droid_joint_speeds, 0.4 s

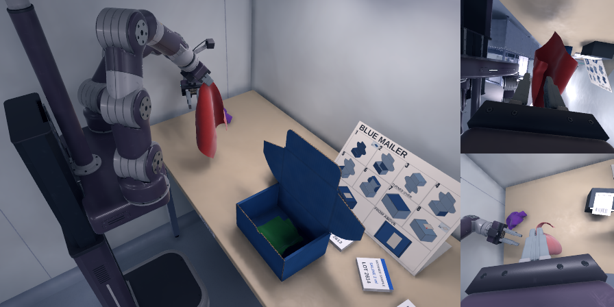R joints -44 4 5 118 -40 22 -106, 413 71 378, 58 21 -78, 12 -98 -18, 2. L joints 27 54 27 59 -140 -103 25, 417 217 202, -36 -88 -30, 93 -38 0, 30. Torso joints 802. Base. Camera -64 -870 951, 38 65 -66, 85 -53 -3

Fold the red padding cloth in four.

[-0.06, -0.07, 0.13, 0.01, -0.53, -0.03, 0.37, 1.00, 0.00, 0.00, 0.00, 0.00, 0.00, 0.00, 0.00, 0.68, 0.000, 0.000, 0.000, 0.000]
